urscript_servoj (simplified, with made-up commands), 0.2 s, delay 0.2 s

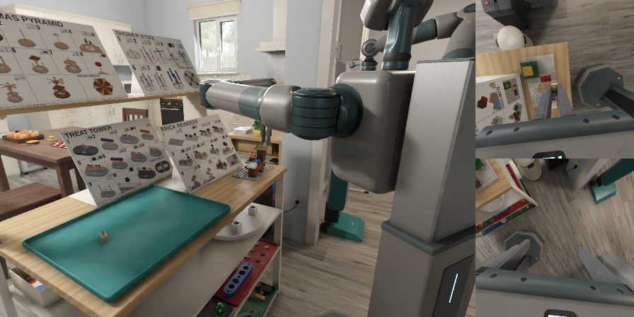R joints -15 130 21 118 126 -74 36, 460 -390 305, 0 0 -100, 0 -100 0, 128. L joints 94 17 -89 88 93 -92 17, 636 27 150, 0 0 -100, -80 -60 0, 15. Torso joints 674. Base. Camera -431 671 458, 87 -40 -30, -42 -91 -1
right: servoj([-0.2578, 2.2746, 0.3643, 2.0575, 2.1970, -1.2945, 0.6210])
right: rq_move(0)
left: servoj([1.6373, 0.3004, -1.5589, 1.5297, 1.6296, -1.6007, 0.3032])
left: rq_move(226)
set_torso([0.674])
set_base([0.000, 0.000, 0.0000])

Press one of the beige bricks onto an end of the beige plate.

left: servoj([1.6284, 0.3000, -1.5632, 1.5319, 1.6220, -1.5946, 0.3140])
left: rq_move(255)
set_base([0.000, 0.000, 0.0004])
